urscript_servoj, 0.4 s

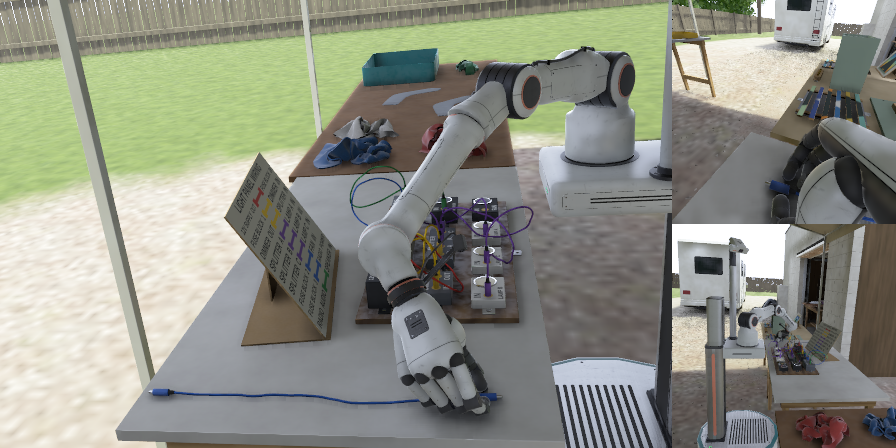R joints -53 76 47 37 67 -80, 339 702 -1, -50 -3 -87, -6 100 0, 11, tips 24 44 155, 25 90 156, 8 62 105, -14 57 93, -30 55 85. Torso joints 586. Base. Camera 337 1661 687, 20 -91 -36, -98 -17 -11
servoj([-0.9251, 1.3238, 0.8154, 0.6531, 1.1716, -1.4031])
rq_move(235)
set_thumb([0.024, 0.044, 0.155])
set_index([0.025, 0.090, 0.156])
set_middle([0.008, 0.062, 0.105])
set_ring([-0.014, 0.057, 0.093])
set_little([-0.030, 0.055, 0.085])
set_torso([0.586])
set_base([0.000, 0.000, 0.0000])

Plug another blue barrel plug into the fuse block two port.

servoj([-0.9248, 1.3284, 0.8125, 0.6578, 1.1674, -1.4052])
rq_move(247)
set_thumb([0.024, 0.049, 0.155])
set_index([0.025, 0.085, 0.156])
set_little([-0.030, 0.055, 0.084])
